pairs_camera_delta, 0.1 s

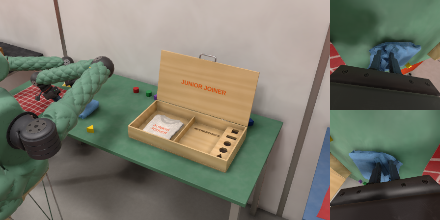R -627 -32 2061, 54 71 45, -75 18 63, 22. L -559 -99 2155, 30 95 10, 75 -17 -63, 22. Base. Camera 1172, 0 -83 -56

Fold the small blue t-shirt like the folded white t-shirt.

R: position x=-17 y=-10 z=+6 rotation rx=+1.6 ry=-1.3 rz=+1.8 | L: position x=-17 y=-10 z=+6 rotation rx=+1.4 ry=-1.2 rz=+1.7 | base forward=+0 left=+0 turn_left=+0.0
